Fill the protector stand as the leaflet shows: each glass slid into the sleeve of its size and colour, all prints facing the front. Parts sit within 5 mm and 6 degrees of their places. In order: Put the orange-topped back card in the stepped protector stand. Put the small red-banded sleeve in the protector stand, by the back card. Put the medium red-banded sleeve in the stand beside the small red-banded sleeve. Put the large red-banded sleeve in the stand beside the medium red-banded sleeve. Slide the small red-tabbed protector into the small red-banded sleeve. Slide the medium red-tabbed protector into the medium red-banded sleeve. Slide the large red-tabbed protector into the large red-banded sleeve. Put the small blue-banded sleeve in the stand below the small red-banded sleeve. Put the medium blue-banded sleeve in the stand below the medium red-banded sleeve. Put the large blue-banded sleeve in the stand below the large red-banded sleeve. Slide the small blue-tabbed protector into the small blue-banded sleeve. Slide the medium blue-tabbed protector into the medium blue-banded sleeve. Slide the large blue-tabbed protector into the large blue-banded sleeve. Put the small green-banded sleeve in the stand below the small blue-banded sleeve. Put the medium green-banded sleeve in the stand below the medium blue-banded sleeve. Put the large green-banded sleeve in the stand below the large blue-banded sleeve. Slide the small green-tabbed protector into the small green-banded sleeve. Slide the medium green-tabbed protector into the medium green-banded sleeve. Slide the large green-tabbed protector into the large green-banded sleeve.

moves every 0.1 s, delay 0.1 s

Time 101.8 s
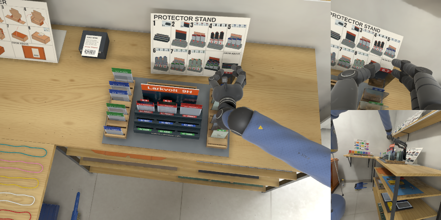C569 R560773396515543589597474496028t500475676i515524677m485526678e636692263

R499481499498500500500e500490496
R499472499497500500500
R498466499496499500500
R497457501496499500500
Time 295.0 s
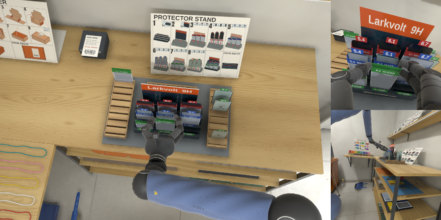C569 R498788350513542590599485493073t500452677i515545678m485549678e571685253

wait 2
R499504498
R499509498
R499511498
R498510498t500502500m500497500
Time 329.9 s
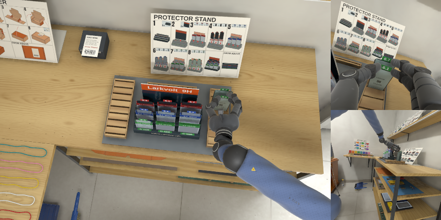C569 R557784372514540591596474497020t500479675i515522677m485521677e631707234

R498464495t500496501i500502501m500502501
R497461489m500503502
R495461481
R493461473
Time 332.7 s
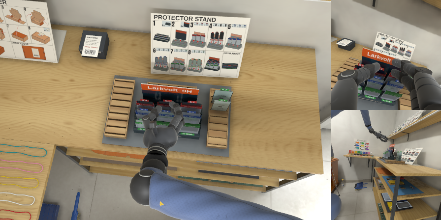C569 R502751348514542590597474497038t500469676i515529678m485529678e583669237

R541508510
R544509512500500499500e542517495
R546510513e543518493
R548512513e545521492
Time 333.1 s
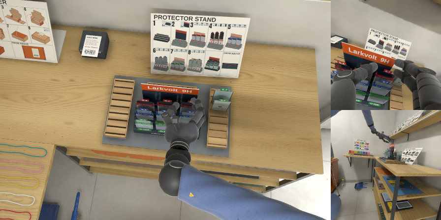C569 R521756354514542589596474497043t500466676i515532678m485532678e599675235

R548513514e546524491
R548516515e544526491
R546517516e543530493
R542519517e545543498
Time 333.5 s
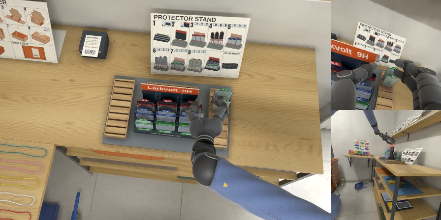C569 R542763361514542589596474497043t500466676i515532678m485532678e617685231

R538522518e540544499
R532524518
R522523516
R511522514
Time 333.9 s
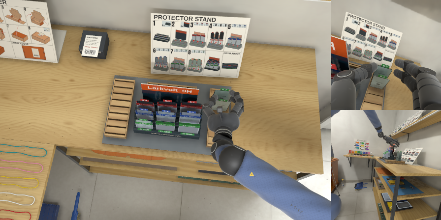C569 R556774369514543589596474497043t500466676i515532678m485532678e629699231

R503522512
R500519506
R500514501
R499505498
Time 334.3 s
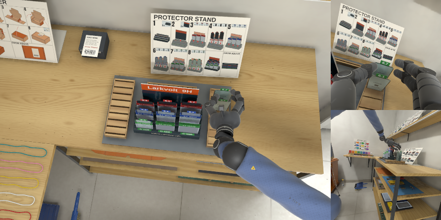C569 R558783372514543589596474497043t500466676i515532678m485532678e630704233

hold
hold
R499499499
hold
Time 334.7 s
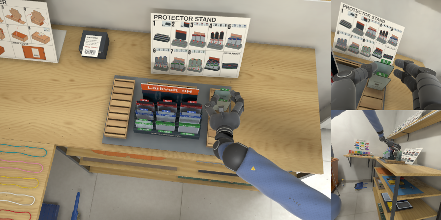C569 R558783372514542590596474497043t500466676i515532678m485532678e630704234

hold
R497504499501500499500
R496510499503500499500t500503500i500497500m500497500e505516505
R497513499i500498500
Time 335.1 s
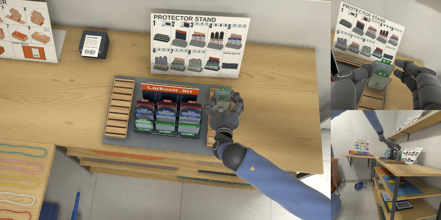C569 R557785372514541590596473497042t500467676i515532678m485532678e630707235

R499511499i500498500
Rt500502500i500498500m500497500
Rt500500501i500499500m500499500
R499498498
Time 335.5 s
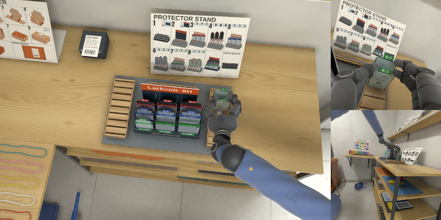C569 R557789372514540591596473497036t500470676i515529678m485528678e630709236

Rt500505500i500496500m500495500
hold
Ri500496501
Rt500502499i500501500m500499499
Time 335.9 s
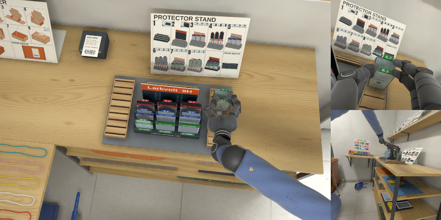C569 R557789372514540591596473497030t500473677i515525678m485526679e631709236

Rt500504498i500499499m500497498
hold
Rt500504499i500497499m500495499
Rt500502500i500499500m500496500
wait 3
R499498501
R499498502
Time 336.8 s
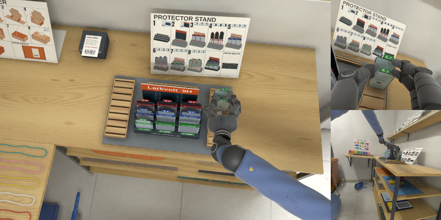C569 R557789372514540591596473497028t500474676i515524677m485525678e631709236

hold
R499496501
R499493500
R498489499
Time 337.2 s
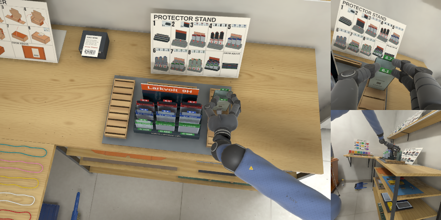C569 R557788373514540591596473497028t500474676i515524677m485525678e630709236

R499487499
R499487499
R499492499
hold
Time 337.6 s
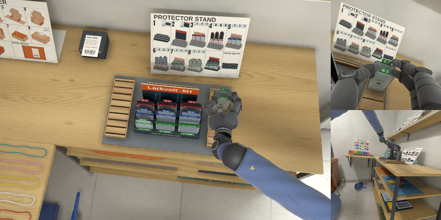C569 R557784373514540591596473497028t500474676i515524677m485525678e630707235

hold
R498491499
R499483499
R499476498
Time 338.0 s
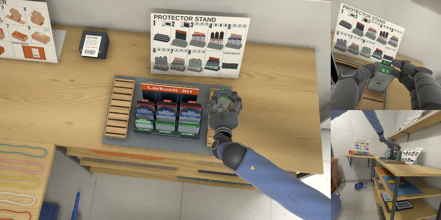C569 R557782373514540591596473497028t500474676i515524677m485525678e630706234

R499472497
R497468491
R495466483e503485488
R492463474e503481485
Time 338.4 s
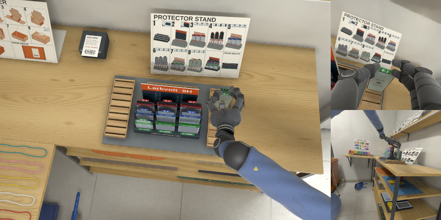C569 R557770371514540591596473497028t500474676i515524677m485525678e631700230

R489463467e502480485
R484466463499500500500t500503499m500496498e499479486
R480467462t500504499i500499500m500495498e495478488
R474470464e488476492
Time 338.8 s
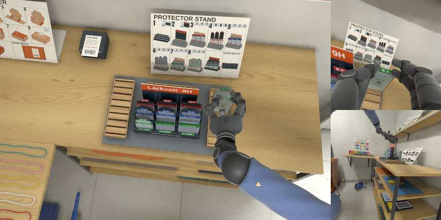C569 R553757359513540591596474498028t500474676i515524677m485525678e631693225

R468473467499501500500t500505499i500498500m500495499e480473497
R461477474m500494499
R455481481
R450487489499501500500t500505499i500499500m500493498
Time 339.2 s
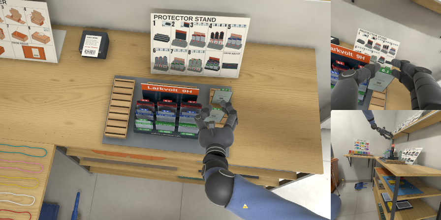C569 R538745345513540591596474497026t500475676i515523677m485526678e619679224

R447491495e453481519
R446496501499500500500t500503499m500494498e451485520
R447500504t500502499i500501500m500495499e447481515
R452504505e446479510
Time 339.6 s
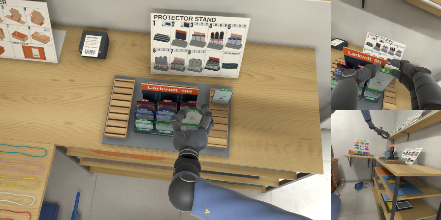C569 R516743344514542590597474497026t500475677i515522677m485525678e597670231

R457505504e454487511
R464508504499500500500e466499514
R474511504e477505514
R486513501e488507511
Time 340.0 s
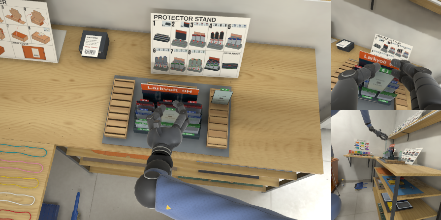C569 R500746346514542589596474497027t500475676i515523677m485525678e580667236

R495511499e497507508
R499506498e502506505
Re502504503
hold
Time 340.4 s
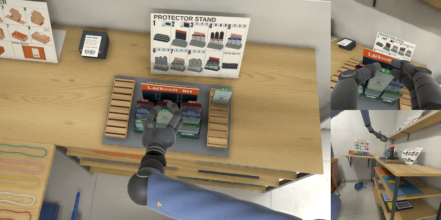C569 R498750347514542589597474497027t500475676i515523677m485525678e578668238

hold
R497502499500500499500
R496505499500501498500
R496507500
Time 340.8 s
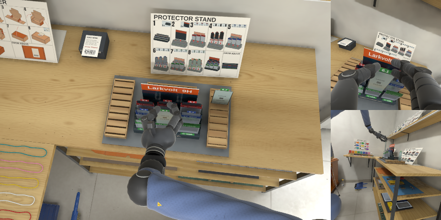C569 R497751347514542589596473497027t500475676i515523677m485525678e576668239

R498507500
R500505501
R500502503
R499500505
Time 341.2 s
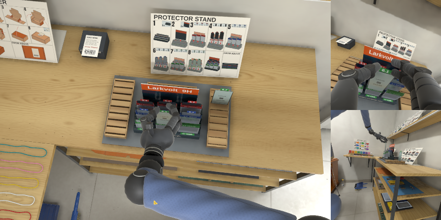C569 R497754348515542589596472496027t500475676i515523677m485525678e576670240

R499499505
R499499505
R500499504
R499501502
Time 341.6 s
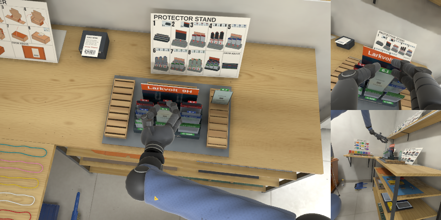C569 R497755350515542589596472496027t500475676i515523677m485525678e576671241

R499504500
R499505498
R499504498
hold
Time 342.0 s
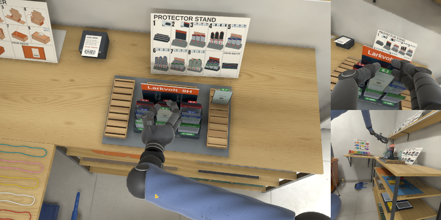C569 R497757351515542589596472496027t500475676i515523677m485525678e576672242

R498500498
hold
hold
R499503498
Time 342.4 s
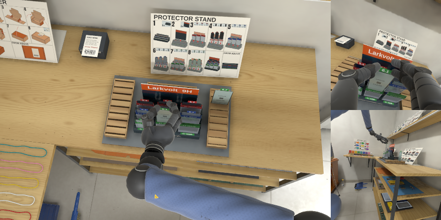C569 R497757351515542589596472496027t500475676i515523677m485525678e576672242

R499510498e498505504
R499520497e496508508
R499528496
R499534496
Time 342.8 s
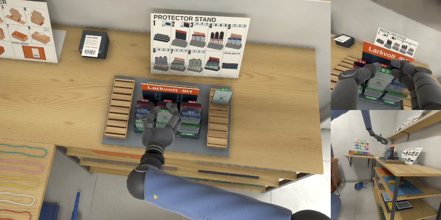C569 R497762350515542589596472497027t500475676i515523677m485525678e574673243

R500537497
R499537498
R499533498
R499523498e494513510
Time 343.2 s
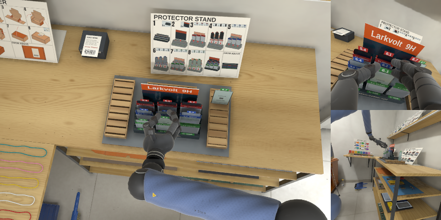C569 R497780349515542589596472497027t500475676i515523677m485525678e571683251

R499514498t500502500m500496499
R498505498t500501500m500499500
Rt500499500i500501500m500501500
Rt500498500i500503500m500502500
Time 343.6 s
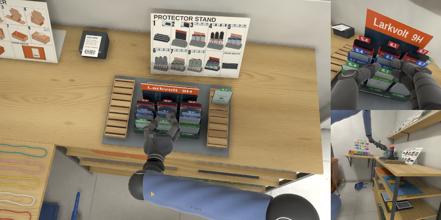C569 R497786349515542589596472497028t500474677i515523677m485526679e569684253

Rt500496500i500504500m500503500
Rm500503500
Ri500502500m500503500
hold
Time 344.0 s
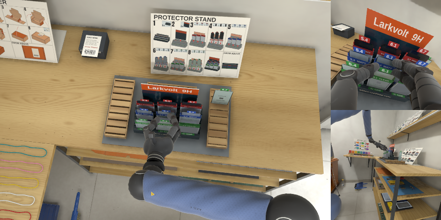C569 R497785349515542589596472497035t500470677i515527677m485529679e570684253

Rt500499500i500502501
Rm500500499
hold
Ri500501500
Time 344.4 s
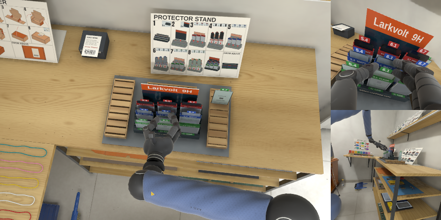C569 R497785349515542589596472497037t500469677i515528678m485530678e570684253

hold
R499497498
R499491496
R500484495t500497500i500504500m500503500
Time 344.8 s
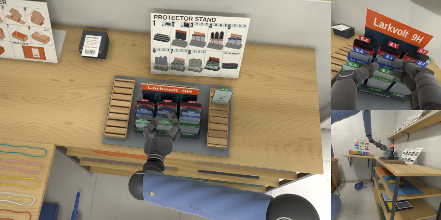C569 R497784349515542589596472497037t500469677i515529678m485530678e570683252

R509477496
R519473498i500503500
R530470502
R538470505e546494479
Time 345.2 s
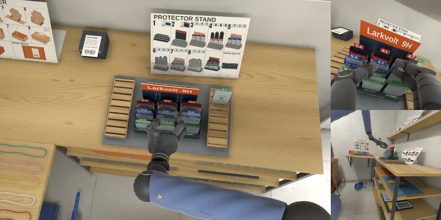C569 R505774348515542589596472496043t500466677i515532678m485532678e580679246

R543472508e551497477
R544474510e552502478
R546478514e552508480
R546484517501499501500e550512481
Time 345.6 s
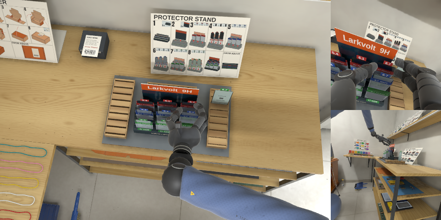C569 R525763353515542589596472497044t500466677i515533678m485533678e601678236

R546492521
R545498524
R542507529e540535497
R537515531e537544504
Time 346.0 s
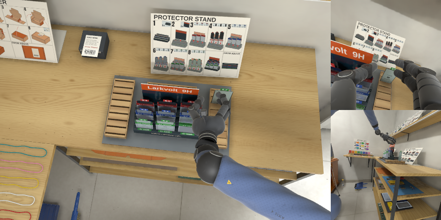C569 R544763364514542589596473497044t500466677i515533678m485533678e618687231

R532521532
R527523531
R519523525
R513522518
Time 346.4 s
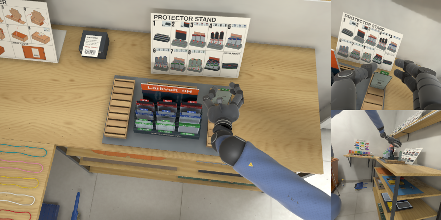C569 R556773377514543589596473497044t500466677i515533678m485533678e626699234

R506518510
R501514502
R498507498
hold
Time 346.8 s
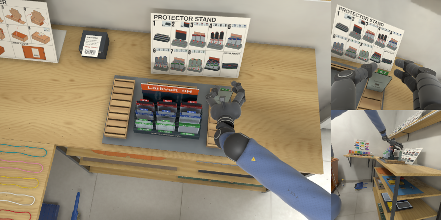C569 R559780380514542590596473497044t500466677i515533678m485533678e627704236

hold
R499499502498500501500
R499500504496500501500t500503500i500497500m500497500
R498501505t500504499i500498500m500499500
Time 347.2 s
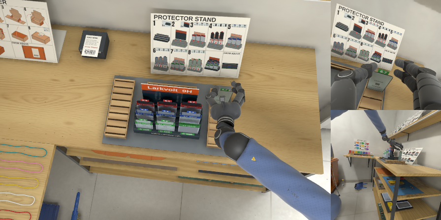C569 R558780381513545588597474498043t500467677i515532678m485532678e626704236

R498502505t500502500i500497500m500498500
R499505502t500503499
R499507500t500505499i500496499m500496499
R499507499t500499500i500499500m500499500
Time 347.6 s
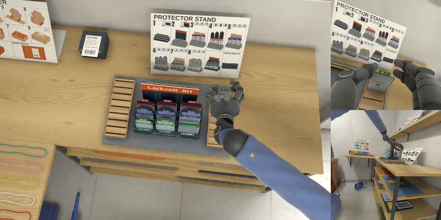C569 R558783383514545588597474498037t500470676i515529678m485530678e625704237

R499505499
R499502498t500497501
Ri500501500
hold
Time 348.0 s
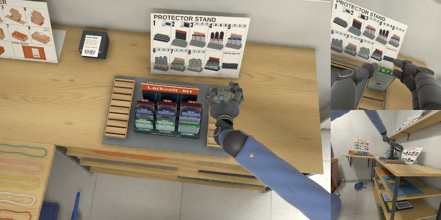C569 R558785382514545588597474498038t500469677i515529678m485529678e626706238

Rt500504500i500496500m500497500
Rt500505500m500496500
Rt500505500i500495500
Rm500496500
Rt500503499m500499500
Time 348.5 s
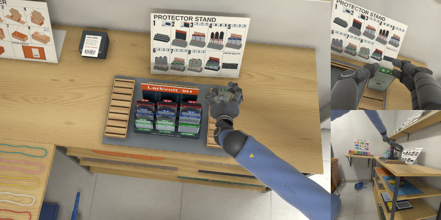C569 R558785383514545588597474498030t500473677i515525678m485527678e626706238

Rt500505498i500497499m500497499
hold
Rt500505499i500496499m500495499
hold
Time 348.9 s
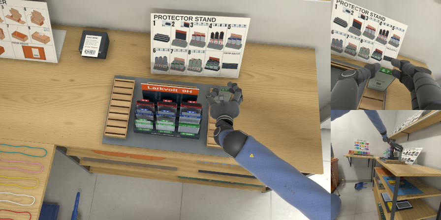C569 R558785383514545588597474498025t500476676i515521677m485527678e626706238

Rm500494499
Rt500504499
Rt500503499m500495499
R497497497t500502499i500501500
R496495495m500496499
R497489495t500502500
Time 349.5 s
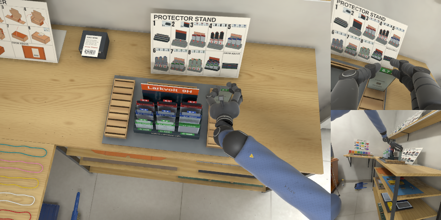C569 R558784382513545588597474498025t500476676i515520677m485527678e626705238

R498482497m500495499e500493496
R499474498t500503499e499490495
R498467498e499488494
R497461493t500503499m500496499e501486491
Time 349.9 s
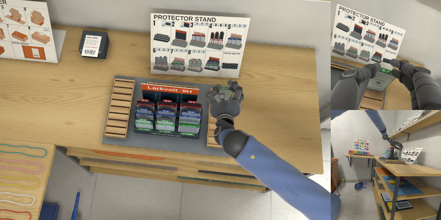C569 R558775381513545588597474498025t500476676i515521677m485526678e625701235

R496457486t500502500i500501501e502483487
R494454478e503481484
R492453473e503480483
R489456468500500500500m500497499e503480482
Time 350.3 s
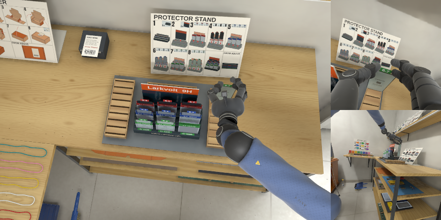C569 R556756373513545588597474499026t500475677i515522678m485526678e626692228

R487460465501500500500t500502499e502480482
R484463463t500501499i500501500
R480465463m500498499
R475470465
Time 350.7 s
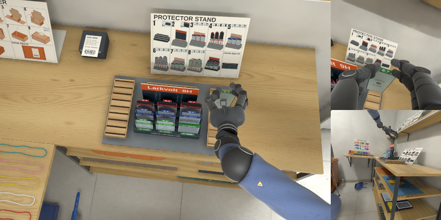C569 R549740358513544589597475499027t500475677i515522678m485526678e626682220

R470475467500501500500t500503499i500499499m500497499
R467484473t500505499i500498499m500495499e478479500
R463493478i500497499m500494499e473481505
R461503485500500499500t500505499e471487512
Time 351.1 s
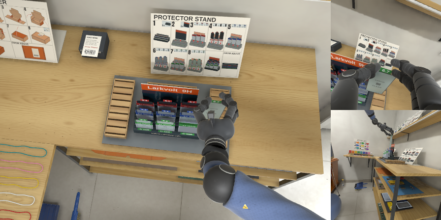C569 R536733346513543589597475498025t500476676i515521677m485526678e618673219

R462511491e470492517
R467516496t500503499i500500501m500495499
R474517497501500500500t500502500i500501501m500496499
R485516498t500501500i500502501
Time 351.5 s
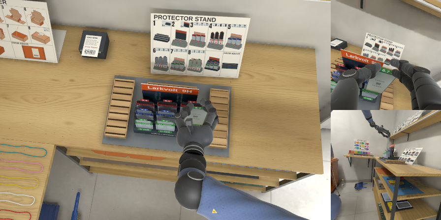C569 R523740344513543589597474498025t500476677i515520678m485527678e606670226

R495513498t500501500m500497499
R499507498i500502500
Rt500501499
R498498499
